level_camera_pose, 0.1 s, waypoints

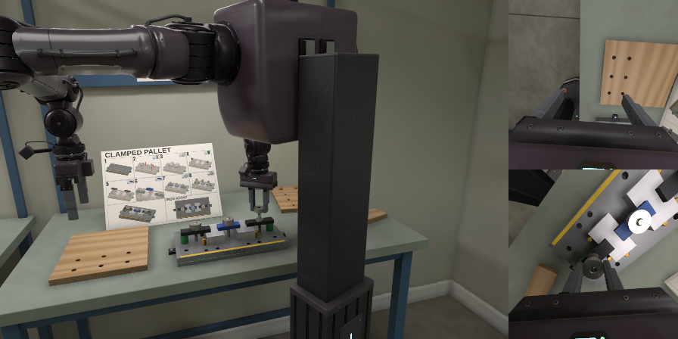R 7 411 1026, 1 100 0, -91 1 40, 34. L -438 298 779, 0 100 0, -25 0 97, 102. Base. Camera 525, -1 27 96, 100 2 0
R502603506501600500409501540034 L390575445500600500475500597102 B500500500

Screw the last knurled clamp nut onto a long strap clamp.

R502608506500600500405500531000
